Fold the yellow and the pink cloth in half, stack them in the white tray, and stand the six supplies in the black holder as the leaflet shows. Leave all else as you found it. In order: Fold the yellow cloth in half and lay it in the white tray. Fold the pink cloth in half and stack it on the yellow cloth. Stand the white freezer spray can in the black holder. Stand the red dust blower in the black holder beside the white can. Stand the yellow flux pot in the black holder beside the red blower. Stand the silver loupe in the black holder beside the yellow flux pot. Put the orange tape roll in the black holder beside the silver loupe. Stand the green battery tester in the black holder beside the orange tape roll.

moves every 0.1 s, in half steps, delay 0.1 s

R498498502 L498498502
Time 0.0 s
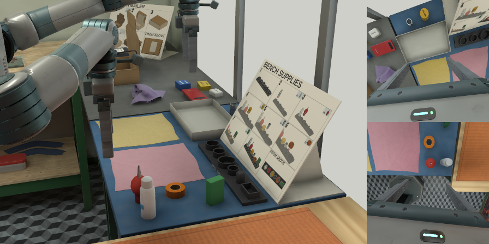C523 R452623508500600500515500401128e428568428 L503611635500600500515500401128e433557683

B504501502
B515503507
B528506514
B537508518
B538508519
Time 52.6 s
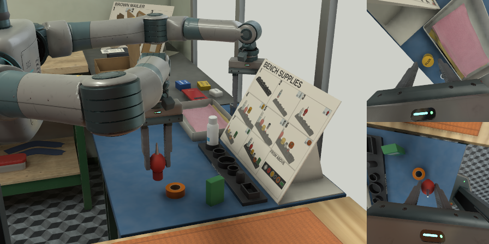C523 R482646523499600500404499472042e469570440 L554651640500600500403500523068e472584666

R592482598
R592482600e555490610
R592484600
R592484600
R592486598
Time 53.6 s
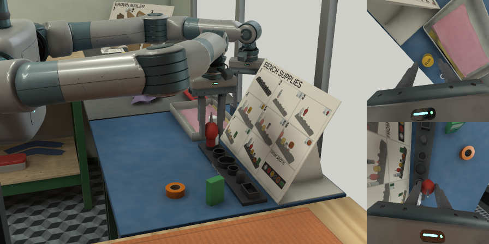C523 R519641562499600500404499472042e488569484 L554651640500600500403500523068e472584667

R520522519
R507518507
R502512500
hold
R498504500500500498500
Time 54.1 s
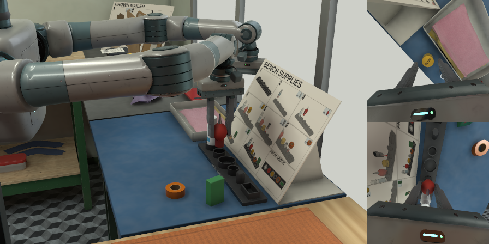C523 R525645568500600500404500472042e489572490 L554651640500600500403500523068e472584667

hold
hold
R498498498
hold
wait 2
R496506499
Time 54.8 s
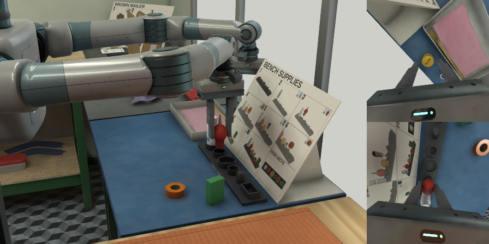C523 R525646568500600500404500472042e489572490 L554651640500600500403500523068e472584667

R496516499
R496530498
R498538498
R498534498
R498526498
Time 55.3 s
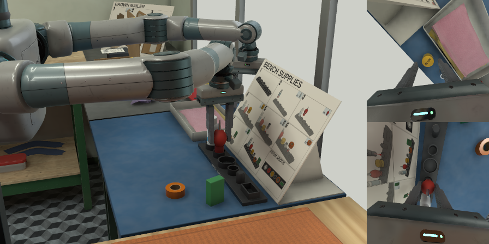C523 R525651568500600500404500472042e489575490 L554651640500600500403500523068e472584667

R498514500
hold
hold
hold
R498500500500500500526 L496518498
L496536498
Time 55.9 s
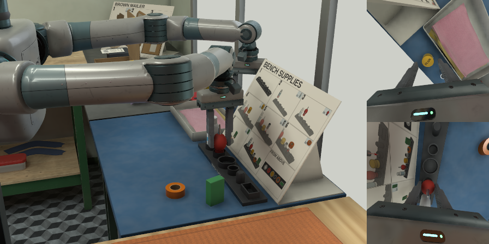C523 R525654568500600500404500472042e489577490 L554651640500600500403500523068e472584667

L496548498
R498494498 L496544498
R498478498 L496530498
R498458498 L496518498502500498471
R498432500
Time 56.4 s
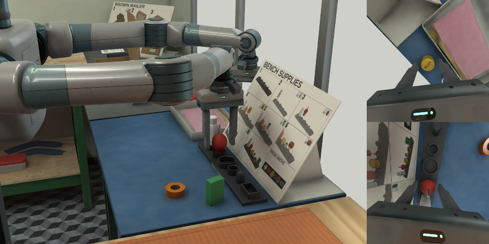C523 R525653568500600500404500472068e489576490 L554659640500600500403500523068e472588667

R498412500e495450507
R498406498 L498500500500500500500
R498412500
R496432498
R498452500
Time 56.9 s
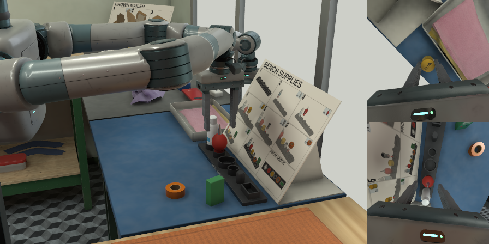C523 R525638568500600500404500472068e488567490 L553660640500600500403500523043e472589667

R498472500
R498486500
hold
hold
hold
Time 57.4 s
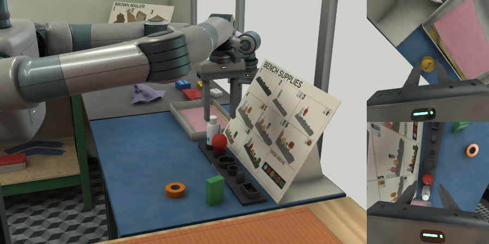C523 R525632568500600500404500472068e488564491 L554660640500600500403500523043e472589667

R488502482 L496480499
R478508465500500500507 L494456497500498500500
R461516441 L483426488500494500500
R447520423 L467406476500490500500e492450515
R437526407 L443402458500486500500
R430528398 L423408442500484500500
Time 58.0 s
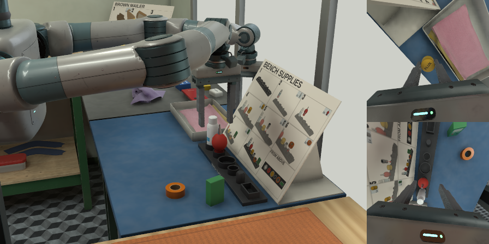C523 R520634561501600500404501472075e486565482 L552651638500600500402500521043e471584669

R427530394 L409424426500484502500
R427532392 L406436412500484502500
R427532390e456518390 L416444397500484502500
R427534390e451520393 L430448382500484502500
R427540392e447520396 L448448372500484502500
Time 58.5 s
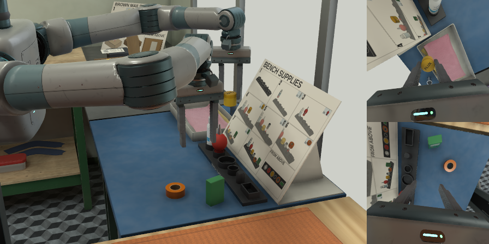C523 R506640540501600500404501472075e479568459 L536636624501600500401501510043e468576675

R428546398 L463448366500484502500
R440548416 L473448366500482502500e536466410
R454546436 L483450365498482500500e534466404
R473536460 L489452364498482500500
R484524480 L495456362498484500500
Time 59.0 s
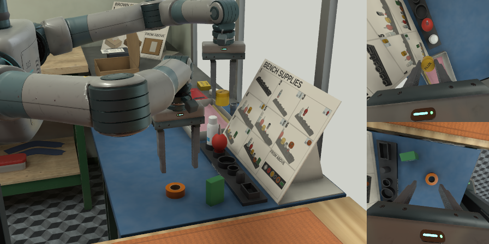C523 R494649521501600500404501472075e469573440 L529626598500600501400500498043e473570661

R493514493 L498466361500484500500
R496508498 L500480359500484500500
L499508363500484498500e522500372
L500536371498484498500e519516381
L499574393498482498500e514536407
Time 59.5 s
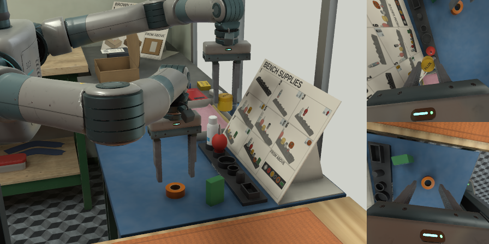C523 R492653518500600500404500472075e468575438 L529621570499600501401499487043e479566637

L500600419498482498500
L499612445498484500500
L500608468498486500500
L498590484500490500500
L497570494500492498500
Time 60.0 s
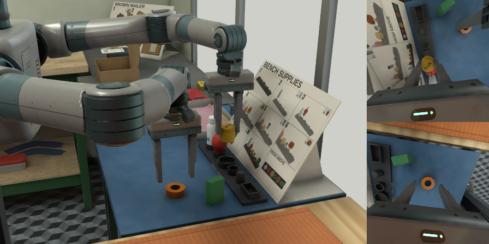C523 R492653518500600500404500472075e468575438 L529639553499600500403500475043e481575624

L496544498
L496526501
L498512502
hold
hold
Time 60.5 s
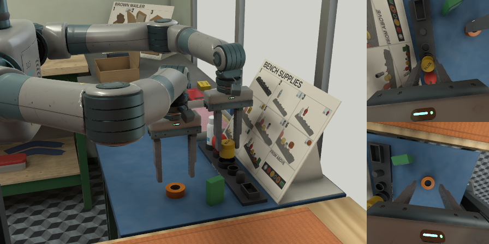C523 R492653518500600500404500472075e468575438 L529649552500600500404500472043e482581623

hold
hold
hold
hold
R498498504
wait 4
L498506502
L498516504
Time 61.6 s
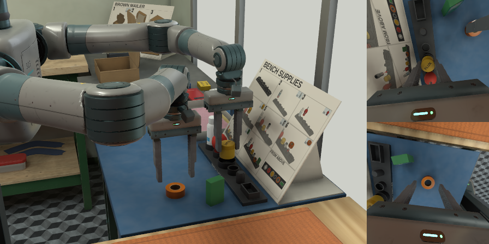C523 R492653518500600500404500472075e468575438 L529649552500600500404500472043e482582623

L498530504
L498536504
L498532502e501516496
L496524501
L496514501
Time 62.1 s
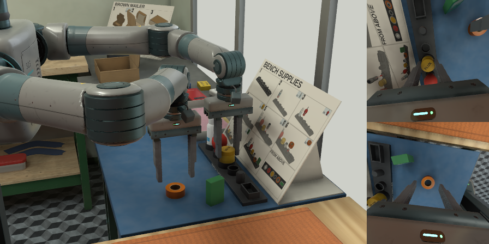C523 R492653518500600500404500472075e468575438 L529655552500600500404500472043e482585623

hold
hold
hold
L498498502500500500521
L498494502500498500500
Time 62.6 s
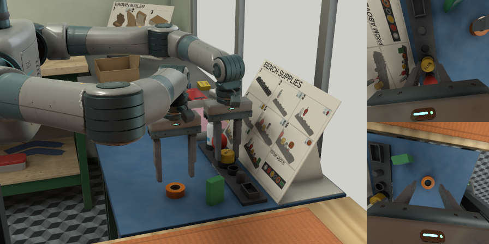C523 R492653518500600500404500472075e468575438 L529657552500600500404500472045e482585623

L498476502500496500500
L498454504500490500500
L499424510500478500500
L501400520500462500500
L505384541500450500500
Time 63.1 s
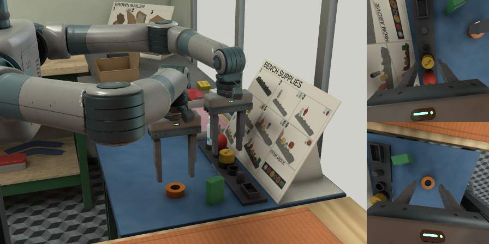C523 R492653518500600500404500472075e468575438 L529649553500600501406500465064e482582624

L506382565498442500500e494432544
L510398594500440500500
L513418617500438500489
L515446633500438500500
L518470643500438500500
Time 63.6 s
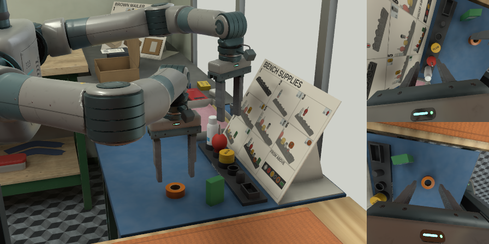C523 R492653518500600500404500472075e468575438 L531629568500600500427500431053e480570634

L518490647500438500500e479498600
L518504647500438500500e476502598
L518516647500438500500e474508593
L518524647500442500500e473516589
L518530647500458500500e471524585
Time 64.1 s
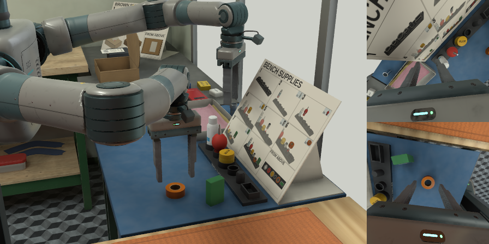C523 R492653518500600500404500472075e468575438 L536629597500600500463500407053e475569655

L518534647e472526577
L518536645e471526571
L518536645e472526565
L518536643e473524557
L518536643
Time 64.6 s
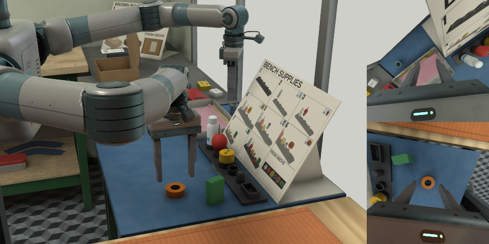C523 R492653518500600500404500472075e468575438 L540636626500600500476500403053e469573672

L518540643
L517544639
L513550621
L510550596
L506542565
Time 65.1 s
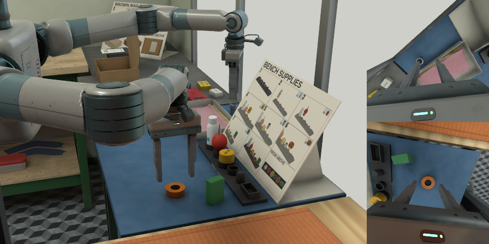C523 R492653518500600500404500472075e468575438 L544645653500600499476499403053e463579682

L503532537
L500518516
L499510506
L498504502
hold
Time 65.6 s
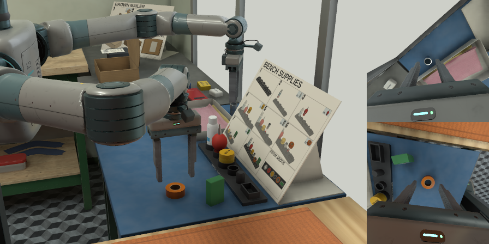C523 R492653518500600500404500472075e468575438 L544650660500600500476500403053e462583684

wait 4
L498498498
hold
hold
L498516498e507504491
L498536498
L498546498
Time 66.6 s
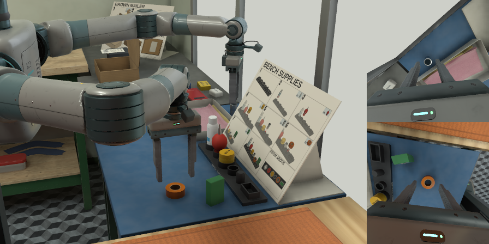C523 R492653518500600500404500472075e468575438 L545652660500600500476500403053e462583684

L498544498
L500532498
L498520500
hold
hold
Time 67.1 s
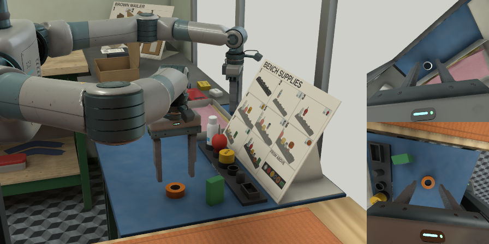C523 R492653518500600500404500472075e468575438 L545659659500600500476500403053e463586684

hold
L498498500500500500471
hold
hold
hold
hold
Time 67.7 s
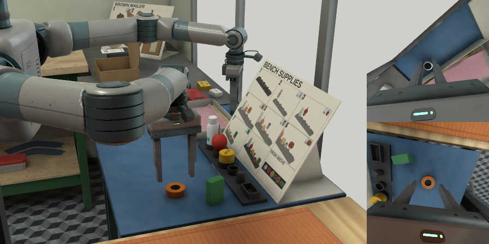C523 R492653518500600500404500472075e468575438 L545660659500600500476500403028e463587684

hold
L496478498500502500500
L497454494500504500500
L491428477500512500500
L486414454500518500500
L476416422500524500500e510454483
L469424395500528500500
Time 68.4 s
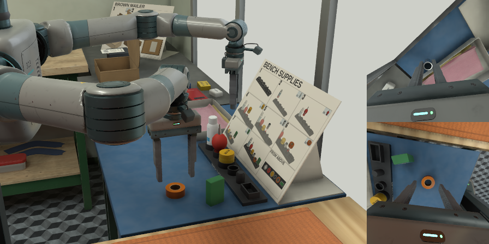C523 R492653518500600500404500472075e468575438 L544651657500600500472500404028e462583684

L463440376500530502500
L462452368500532502500
L463460362500530502500
L465466361500530500500e531482443
L467468359500530500500e535480434
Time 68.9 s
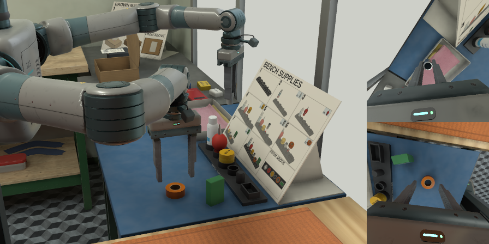C523 R492653518500600500404500472075e468575438 L538639633500600500453500412028e466576678

L472470357498532500500e535482428
L478470356498532500500e539486416
L482470357498532500500e540486406
L484470355500530500500e539486396
L488470355500530500500e536486390
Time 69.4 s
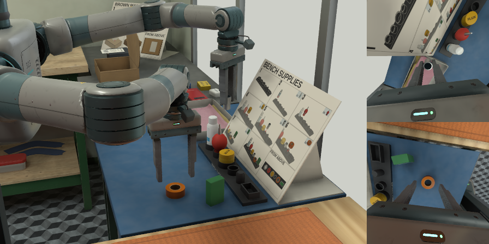C523 R492653518500600500404500472075e468575438 L533633605500600500435500424028e472572664

L492470356500530500500e533486381
L496470356498532500500e530486375
L498472355498532500500e525488368
L500478355498532500500e520490361
L500492355498530498500
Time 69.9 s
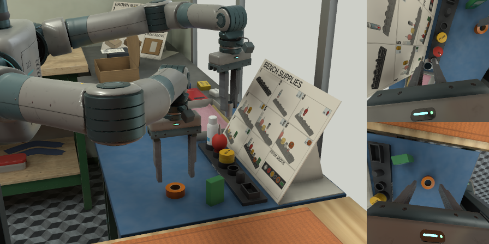C523 R492653518500600500404500472075e468575438 L532628576499600500420500440028e479568641

L500510359500530498500
L500538369500530498500
L501566383500530498500
L499586413498528498500
L497594441498526498500e499556441
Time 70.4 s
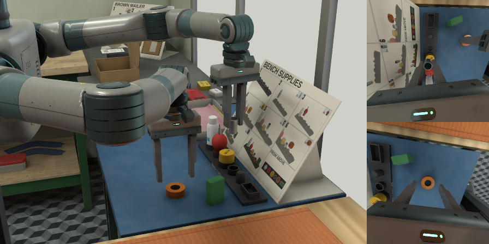C523 R492653518500600500404500472075e468575438 L533631548499600501409500458028e480571614

L498584469498520500500
L498568486498516500500
L499544496
L498526500
L498512502
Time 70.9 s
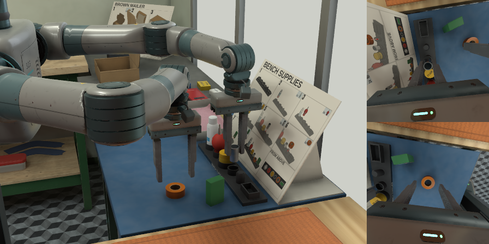C523 R492653518500600500404500472075e468575438 L533647540500600500404500471028e480580607

hold
hold
hold
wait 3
L496496503
hold
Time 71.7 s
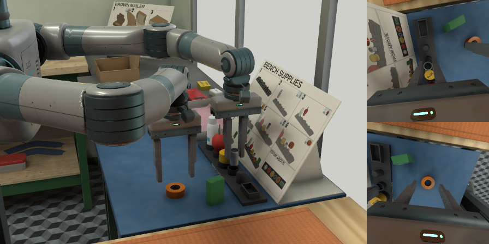C523 R492653518500600500404500472075e468575438 L533649540500600500404500472028e481581608

hold
L498498504
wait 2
L498504502
L498510502
L498518502
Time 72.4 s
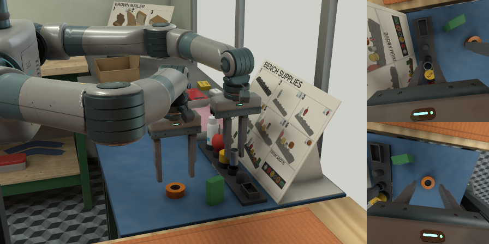C523 R492653518500600500404500472075e468575438 L533650540500600500404500472028e481581608

L496524501
L496528503
L496528503
L498524504
L498518502
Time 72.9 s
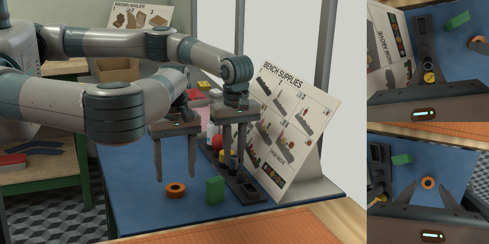C523 R492653518500600500404500472075e468575438 L533655540500600500404500472028e481585608

hold
hold
hold
R498512502 L498500502500500500521
R498528502
R498544504
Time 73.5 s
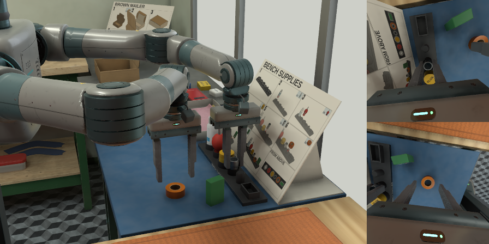C523 R492654518500600500404500472075e468575438 L533657540500600500404500472039e481586608

R498550504 L498494502
R496546503 L498482502
R498536502 L498464502
R498524502 L498448502
R498514502 L498440502e497464496
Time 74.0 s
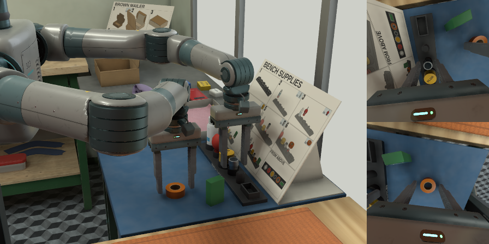C523 R492663518500600500404500472075e469580438 L533655540500600500404500472049e481585608

L496448503
L498460504
L496476501
hold
hold
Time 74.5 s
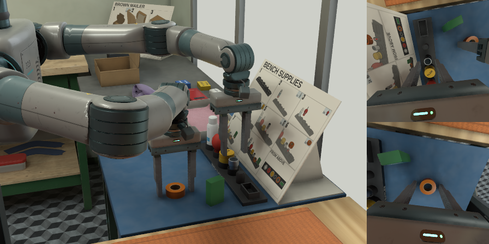C523 R492665519500600500404500472075e469581439 L533646540500600500404500472049e481579608

R498498502500498500471
L498498502
hold
R498498502500500500500
hold
hold
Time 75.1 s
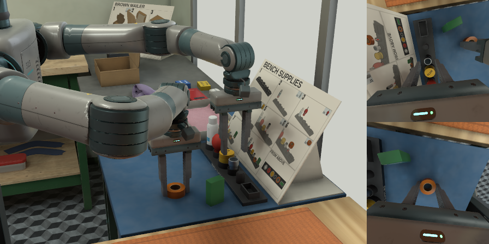C523 R492665519500600500404500471050e469581439 L533646540500600500404500472049e480579608

L488482513
R498496502 L481462524500500500531
R498482502 L469436540
R502468502 L457418551
R514454504 L450402560e496442580
R529448508 L443390567
